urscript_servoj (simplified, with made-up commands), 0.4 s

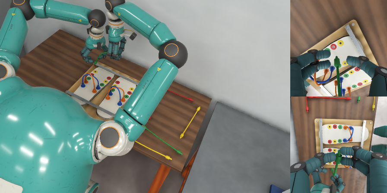R joints 153 46 -90 89 -57 101 69, 458 -38 1019, -3 -16 -99, -100 -7 4, 6, tips 0 -13 130, 12 10 130, -12 10 130. L joints 128 59 -77 104 -76 94 38, 492 99 899, 1 4 -100, 81 -59 -2, 29, tips 0 24 129, 12 -23 131, -12 -23 131. Torso joints 330. Base. Camera -280 -398 1752, 62 17 -76, 43 -89 15
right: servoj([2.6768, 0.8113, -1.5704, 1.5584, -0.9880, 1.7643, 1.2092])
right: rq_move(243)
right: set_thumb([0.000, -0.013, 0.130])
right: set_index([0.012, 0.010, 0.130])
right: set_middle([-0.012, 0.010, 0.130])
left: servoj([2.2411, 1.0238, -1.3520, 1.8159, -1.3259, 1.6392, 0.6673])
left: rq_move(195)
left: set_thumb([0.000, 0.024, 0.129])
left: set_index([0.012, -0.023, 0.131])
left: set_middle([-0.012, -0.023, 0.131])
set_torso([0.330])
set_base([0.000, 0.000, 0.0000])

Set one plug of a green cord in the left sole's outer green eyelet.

right: servoj([2.6809, 0.8113, -1.5687, 1.5554, -0.9863, 1.7684, 1.2088])
right: rq_move(255)
right: set_thumb([0.000, -0.008, 0.127])
right: set_index([0.012, 0.005, 0.127])
right: set_middle([-0.012, 0.004, 0.128])
left: servoj([2.2429, 1.0192, -1.3729, 1.8471, -1.3148, 1.5755, 0.6801])
left: rq_move(218)
left: set_thumb([0.000, 0.019, 0.130])
left: set_index([0.012, -0.015, 0.131])
left: set_middle([-0.012, -0.015, 0.131])
set_torso([0.328])
set_base([0.000, 0.000, -0.0001])
